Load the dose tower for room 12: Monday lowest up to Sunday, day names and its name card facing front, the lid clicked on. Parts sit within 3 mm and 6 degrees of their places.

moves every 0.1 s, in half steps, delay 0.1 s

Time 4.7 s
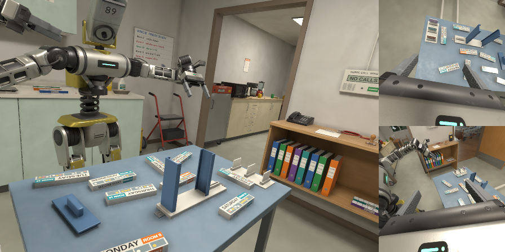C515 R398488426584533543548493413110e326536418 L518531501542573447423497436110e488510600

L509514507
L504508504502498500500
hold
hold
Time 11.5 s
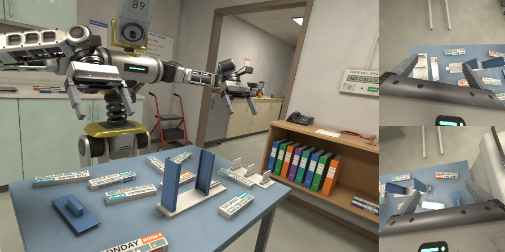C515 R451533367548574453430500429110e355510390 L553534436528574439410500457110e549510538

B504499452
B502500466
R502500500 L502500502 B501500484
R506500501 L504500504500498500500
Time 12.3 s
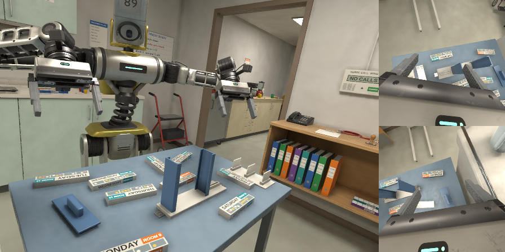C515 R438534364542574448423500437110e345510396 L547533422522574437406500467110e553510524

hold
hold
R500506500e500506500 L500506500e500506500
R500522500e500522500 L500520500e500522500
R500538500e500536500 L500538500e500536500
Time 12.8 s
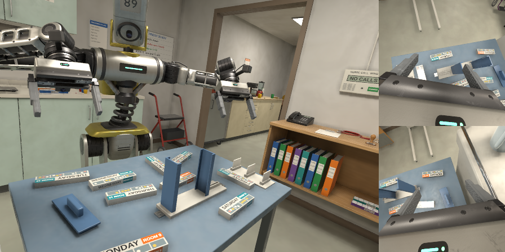C515 R438536364542574448423500437110e345512396 L547535422522574437406500467110e553512524

R500546500e500544500 L500548500e500544500
R500548500e500546500 L500548500e500546500
R500542500e500544500 L500542500e500544500
R500528500e502534500 L500528500e502532500
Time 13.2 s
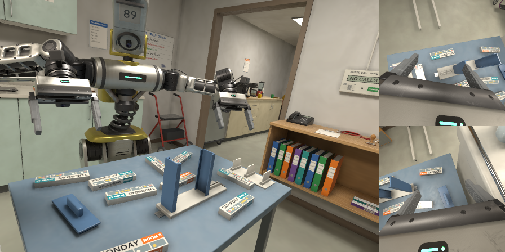C515 R438546364542574448423500437110e345522396 L547546422522574437406500467110e553522524

R500512500 Le500516498
hold
L500500500
hold
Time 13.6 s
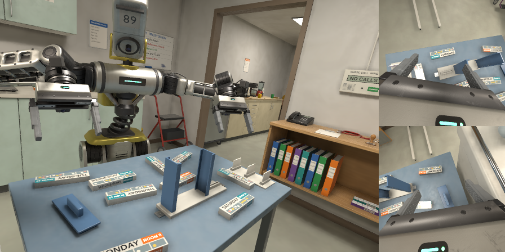C515 R438547364542574448423500437110e345524396 L547547422522574437406500467110e553524524

hold
R507504511500494500460 L503500514500502500460
R519510526502486502460 L509498533500506500460
R535518553504474504470 L518494561498512500474
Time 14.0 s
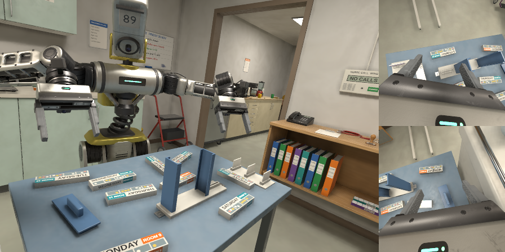C515 R441549368545575452427500431070e345524396 L548547427520574436405500470066e553524528

R549524574505464506500 L526492586498518500500
R561532589505456508500 L532490605498522498500
R569536594505450508500 L532490609496522498500
R571536598505448508500 L529490598496520500500
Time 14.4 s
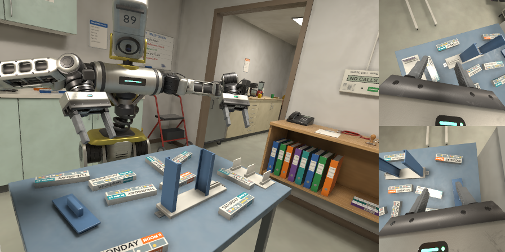C515 R452555385553579470451500413066e354528391 L554545446512573432401500483067e546520554

R568536600505450508500 L526490582498518500500
R562534603503450510500 L517494557500512500500
R556534605503450510500 L509498533500508500500
R552534606501452508500e587520484 L505500516
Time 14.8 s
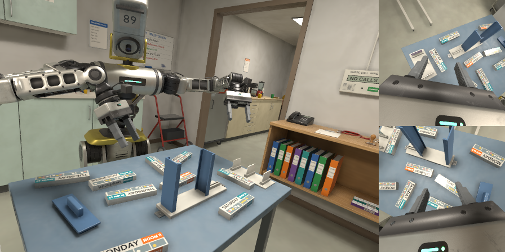C515 R466562407555583493487500401066e371535386 L558543459505572431400500493067e538516567

R552534606501452508500
R554534603501450510500
R556534601499450510500
R556534601497450508500
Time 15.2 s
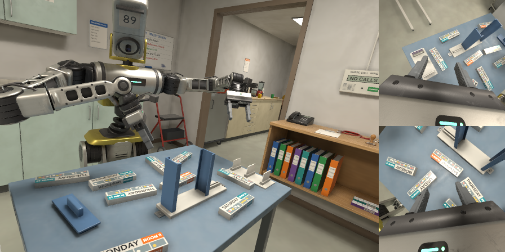C515 R480571433546587514529500404066e393540385 L558543460505572431400500493067e538516567

R558534601497450508500
R557534599497450508500
R555534599497450508500
R555534599495450507500
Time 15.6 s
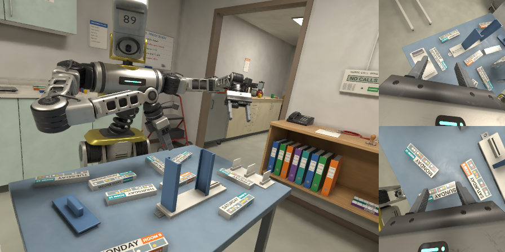C515 R490578452534590525559500419066e418542392 L558543460505572431400500493067e538516567

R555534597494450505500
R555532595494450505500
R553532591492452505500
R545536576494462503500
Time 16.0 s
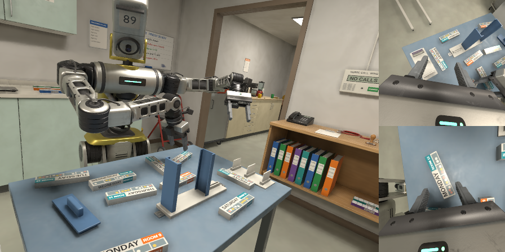C515 R502585473519593531585500447066e440542407 L558543460505572431400500493067e538516567

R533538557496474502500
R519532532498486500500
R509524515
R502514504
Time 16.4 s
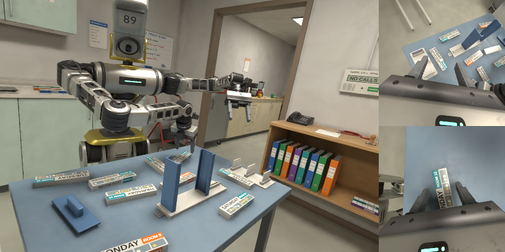C515 R507593482514594531591500458066e446544416 L558543460505572431400500493067e538516567

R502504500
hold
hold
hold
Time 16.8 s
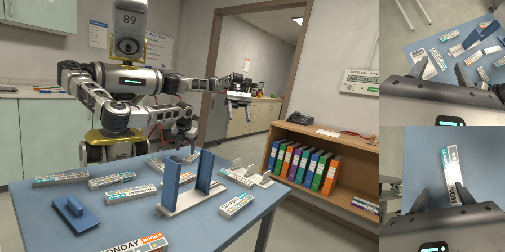C515 R507593482515594531591500458066e446544416 L558543460505572431400500493067e538516567

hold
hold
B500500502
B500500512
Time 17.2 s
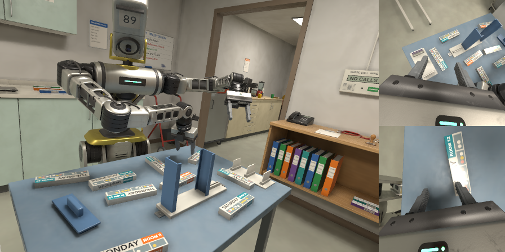C515 R507593482515594531591500458066e446544416 L558543460505572431400500493067e538516567

B500500525
R500500502 L500500504 B500500529
B500500520
L500500498
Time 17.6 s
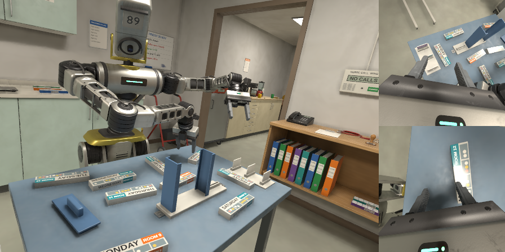C515 R509593488512594532593500464066e452544418 L561543470510572431401500486067e532516575

hold
R500500498
hold
hold
R495496488502504500500 L490510501504504500500
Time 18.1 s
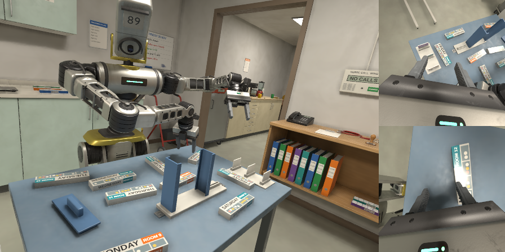C515 R508593488513594532593500464066e452544418 L561543470510572431401500486067e533516575

R486490475502510500500 L478524504508508501500
R474482454504518498500 L460548506516514502500
R464474435506526495500 L445568509522522502500
R456468418508534495500 L431582511528528499500
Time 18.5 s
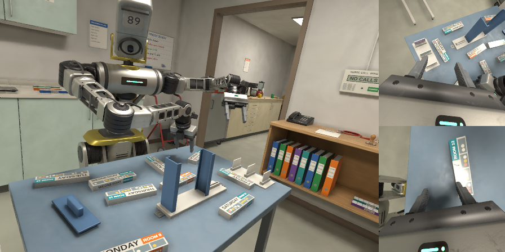C515 R504590480517593533589499455066e444544407 L554551471504578437400500494067e533517574

R449464410510538495500 L423590513530530499500
R447462407510538495500 L421594513532530497500
R449462404508538495500 L423594515532530495500
R449462404506538495500 L425592515531530493500
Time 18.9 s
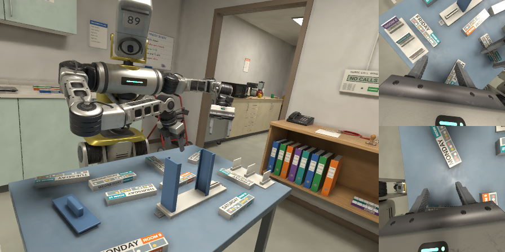C515 R493582460531590532573500432066e424543391 L538571473493590457401500516067e538520568

R447464405505538493500 L429588515529528493500
R447464403505538491500 L439574512526526494500
R449464402505538491500 L451560511521520492500
R449462402505538493500 L467542507516514495500
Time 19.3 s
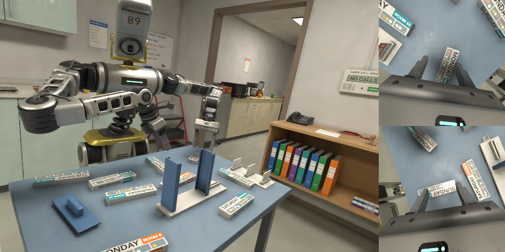C515 R482573439544586525550499414066e398540382 L523589476491597478407500536067e543529558

R449462402505538491500 L478524504508508497500
R452464400503538492500 L492510501504504498500
R454464398503536492500
R452462396501536492500 L500500500
